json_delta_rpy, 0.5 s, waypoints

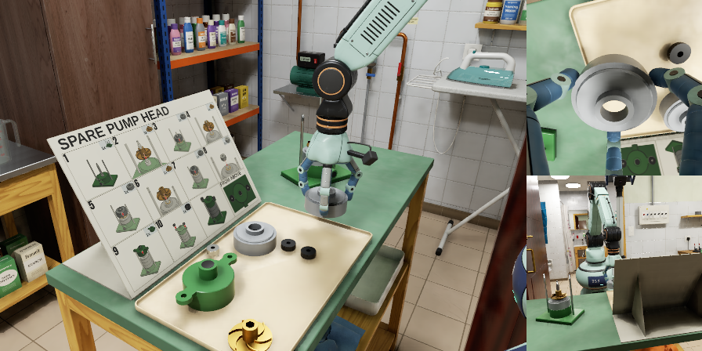R 430 69 888, -1 0 -100, 67 74 0, 83, tips 0 -50 146, 43 24 146, -43 24 146. Base. Camera 147 805 1296, 46 -78 -42, -86 -51 1

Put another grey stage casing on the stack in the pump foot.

{"arm": {"position": {"x": 67.5, "y": -130.1, "z": 115.8}, "rotation": {"roll": 0.2, "pitch": 0.0, "yaw": -7.8}, "grip": 0.48, "thumb": {"thumb_x": 0.0, "thumb_y": 10.6, "thumb_z": -1.3}, "index": {"index_x": -14.6, "index_y": -7.6, "index_z": -1.9}, "middle": {"middle_x": 14.8, "middle_y": -7.8, "middle_z": -2.4}}, "base": {"forward": 0.0, "left": -0.2, "turn_left": 0.0}}
